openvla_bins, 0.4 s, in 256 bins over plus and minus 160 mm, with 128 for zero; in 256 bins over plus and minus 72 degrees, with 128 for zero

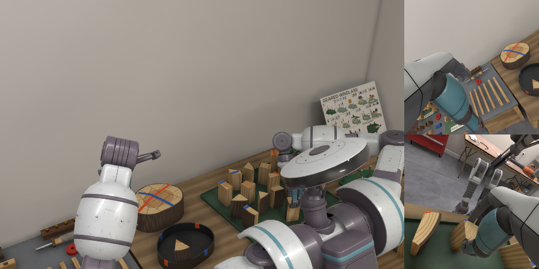R 387 277 1967, 2 87 50, 17 49 -85, 43, tips 22 26 154, 29 89 155, 6 90 155. L -244 182 1352, 1 86 52, 52 44 -74, 119, tips 21 14 152, 30 -130 154, 6 -130 154. Base. Camera 1368, -1 -86 -52

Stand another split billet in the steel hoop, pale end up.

128 128 128 128 128 128 55 128 133 127 128 125 127 128 127 127 128 128 128 128 128 128 255 128 128 128 128 128 128 128 128 128 128 128 128
